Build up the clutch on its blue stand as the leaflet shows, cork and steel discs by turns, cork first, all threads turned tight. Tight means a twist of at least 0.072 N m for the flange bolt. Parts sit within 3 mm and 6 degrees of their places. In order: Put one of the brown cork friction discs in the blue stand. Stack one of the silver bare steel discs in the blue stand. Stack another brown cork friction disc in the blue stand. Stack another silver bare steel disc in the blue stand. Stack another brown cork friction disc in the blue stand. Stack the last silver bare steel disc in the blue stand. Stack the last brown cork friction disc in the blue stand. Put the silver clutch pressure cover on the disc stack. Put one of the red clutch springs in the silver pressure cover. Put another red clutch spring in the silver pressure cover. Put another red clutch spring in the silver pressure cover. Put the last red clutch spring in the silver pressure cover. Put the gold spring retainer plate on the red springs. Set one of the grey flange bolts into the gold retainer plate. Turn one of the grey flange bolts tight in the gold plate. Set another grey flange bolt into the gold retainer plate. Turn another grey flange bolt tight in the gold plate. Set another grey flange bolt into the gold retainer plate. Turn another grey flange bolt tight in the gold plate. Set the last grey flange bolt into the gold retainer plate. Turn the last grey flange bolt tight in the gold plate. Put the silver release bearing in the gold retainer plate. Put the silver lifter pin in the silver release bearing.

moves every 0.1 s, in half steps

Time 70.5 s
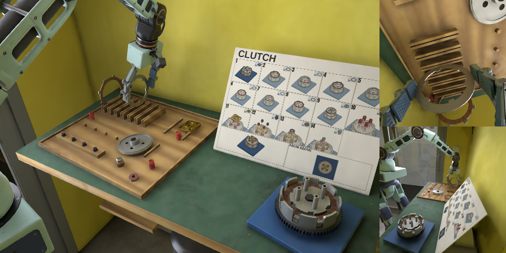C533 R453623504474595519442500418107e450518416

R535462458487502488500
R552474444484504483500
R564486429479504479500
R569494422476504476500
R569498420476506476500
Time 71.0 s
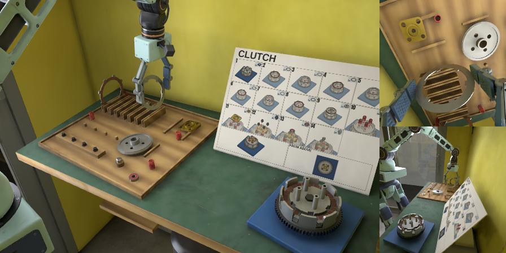C533 R467618489489599504439497421107e446509412

R572496419476506476500
R572496419476504476500e477486502
R572496419474504474500e476490505
R570496418474506474500
R572496419474506474500
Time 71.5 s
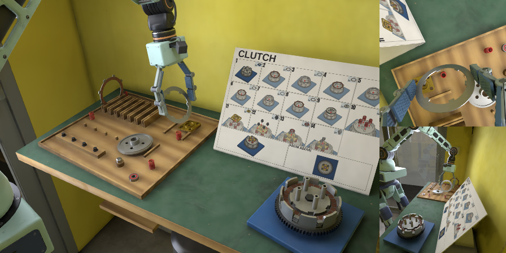C533 R488617464514597480433494426107e442506412

R572496419476504476500
R571496421476504476500
R572496419476506474500
R572496419476506474500
R572496419474504476500
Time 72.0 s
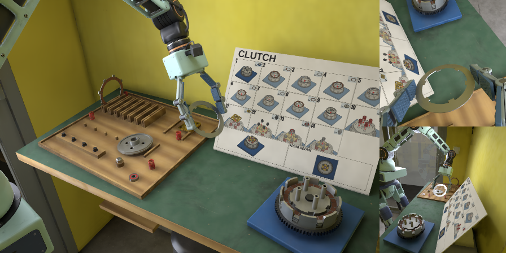C533 R508616442533585459428494431107e440507413

R571496421474504476500
R571496421476504474500
R569496420476504474500
R570494418476506474500
R572496419476506476500
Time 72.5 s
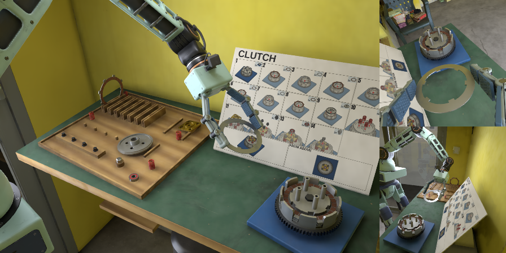C533 R526615422547566441424496435107e441513418

R571496421476504476500
R569494420476504474500
R569496420478504477500e514554525
R568502424481504480500e519558520
R562512429484502483500e528554510
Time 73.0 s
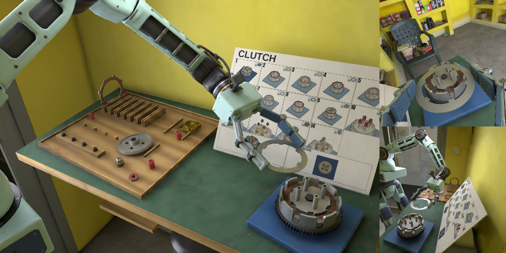C533 R547614398555539426420499440107e447527424

R557520433489500488500e532548503
R549524446495500494500
R541528454
R528520469
R516512482500498500500
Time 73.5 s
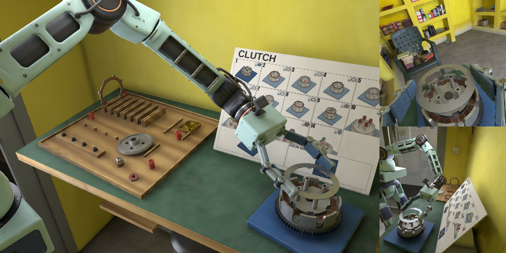C533 R558620386556534425420500440107e455537423

R507506492
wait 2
R499500502
hold
R500504500
R500512500
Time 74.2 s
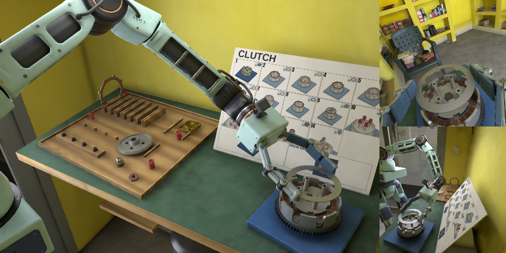C533 R558621385557534425420500440107e456538423

R500520500500502500500
R500524500
R500524500
R500518500
R500512500
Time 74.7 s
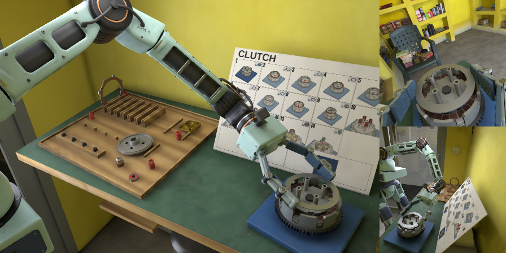C533 R558627385556534425420500440107e457542423

R500506500
hold
hold
hold
R500500500
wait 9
R501500498500500500514
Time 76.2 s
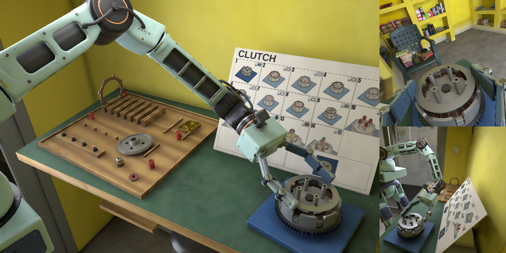C533 R558628385556534425420500440108e457543423

hold
hold
hold
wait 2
R498492501
R494480505
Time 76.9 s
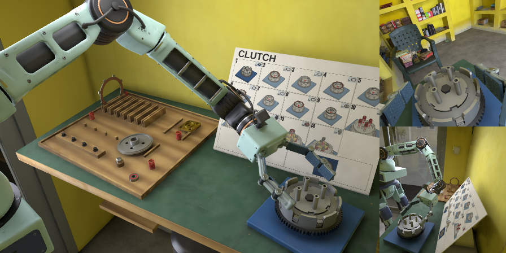C533 R558627385556534425420500440121e457542423

R490466512502500501500
R481458522504500501513
R467460536508496507500
R452468551514494510500
R436480563519494512500
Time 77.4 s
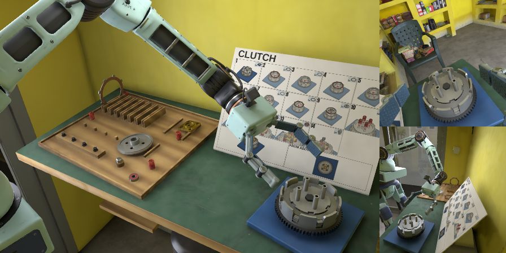C533 R551617393557542429422501438134e450528423

R427492572523492515500
R423496578524490517500
R421498577524490517500
R421500579524490517500
R421498579524492519500
